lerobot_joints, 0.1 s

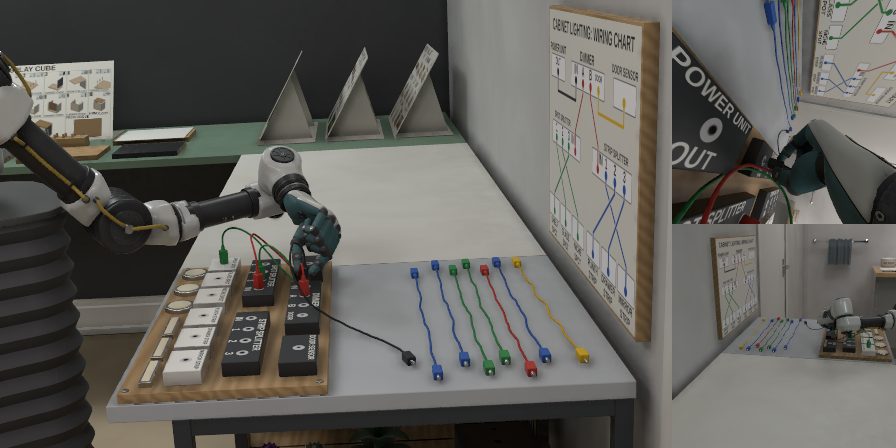R joints 36 -7 60 -66 -100 24, 485 -328 888, -62 -51 -60, 66 -75 -3, 2, tips 16 34 124, 16 58 126, 6 45 65, -10 42 58, -22 41 53. Torso joints 346. Base. Camera -210 -1708 1363, 46 85 -25, 87 -49 -6
{"j1.pos": 35.7, "j2.pos": -6.5, "j3.pos": 59.8, "j4.pos": -66.1, "j5.pos": -100.1, "j6.pos": 24.5, "grip.pos": 2, "thumb_x.pos": 16.0, "thumb_y.pos": 34.1, "thumb_z.pos": 124.3, "index_x.pos": 16.4, "index_y.pos": 57.6, "index_z.pos": 126.1, "middle_x.pos": 6.2, "middle_y.pos": 44.6, "middle_z.pos": 64.9, "ring_x.pos": -10.2, "ring_y.pos": 41.8, "ring_z.pos": 58.3, "little_x.pos": -21.8, "little_y.pos": 40.6, "little_z.pos": 52.8, "t1.pos": 345.5, "forward.pos": 0.0, "left.pos": 0.0, "turn_left.pos": 0.0}

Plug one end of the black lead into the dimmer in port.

{"j1.pos": 35.5, "j2.pos": -6.5, "j3.pos": 59.2, "j4.pos": -65.9, "j5.pos": -99.9, "j6.pos": 25.1, "grip.pos": 0, "thumb_x.pos": 16.0, "thumb_y.pos": 42.1, "thumb_z.pos": 122.3, "index_x.pos": 17.4, "index_y.pos": 46.5, "index_z.pos": 123.1, "middle_x.pos": 6.1, "middle_y.pos": 44.7, "middle_z.pos": 64.2, "ring_x.pos": -10.2, "ring_y.pos": 42.8, "ring_z.pos": 57.3, "little_x.pos": -21.5, "little_y.pos": 40.6, "little_z.pos": 52.9, "t1.pos": 345.4, "forward.pos": -0.2, "left.pos": 0.0, "turn_left.pos": 0.0}
